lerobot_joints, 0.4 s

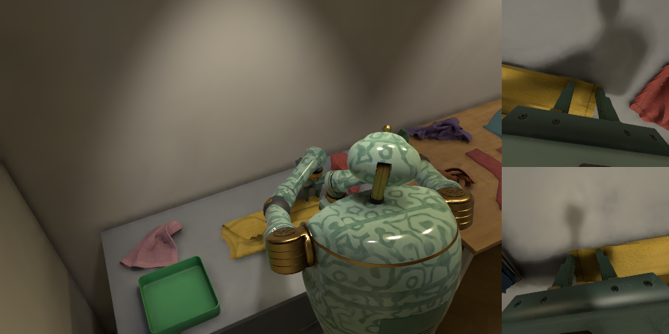R joints 83 24 -90 112 105 -109 116, 408 -53 17, 0 0 -100, -14 99 0, 39. L joints 72 -6 -58 59 89 -124 -77, 562 -28 17, 0 0 -100, 14 -99 0, 40. Torso joints 240. Base. Camera -498 451 1152, 75 -16 -64, -26 -96 -6
{"right_j1.pos": 82.6, "right_j2.pos": 23.6, "right_j3.pos": -90.4, "right_j4.pos": 112.2, "right_j5.pos": 105.4, "right_j6.pos": -108.7, "right_j7.pos": 115.6, "right_grip.pos": 35, "left_j1.pos": 71.6, "left_j2.pos": -6.0, "left_j3.pos": -57.8, "left_j4.pos": 59.2, "left_j5.pos": 88.5, "left_j6.pos": -124.5, "left_j7.pos": -76.5, "left_grip.pos": 36, "t1.pos": 240.5, "forward.pos": 0.0, "left.pos": 0.0, "turn_left.pos": 0.0}

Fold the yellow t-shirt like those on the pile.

{"right_j1.pos": 81.5, "right_j2.pos": 22.9, "right_j3.pos": -89.4, "right_j4.pos": 111.8, "right_j5.pos": 104.9, "right_j6.pos": -109.3, "right_j7.pos": 116.2, "right_grip.pos": 24, "left_j1.pos": 71.1, "left_j2.pos": -4.8, "left_j3.pos": -57.7, "left_j4.pos": 60.8, "left_j5.pos": 88.9, "left_j6.pos": -124.9, "left_j7.pos": -76.3, "left_grip.pos": 26, "t1.pos": 239.0, "forward.pos": 0.0, "left.pos": -0.1, "turn_left.pos": 0.0}
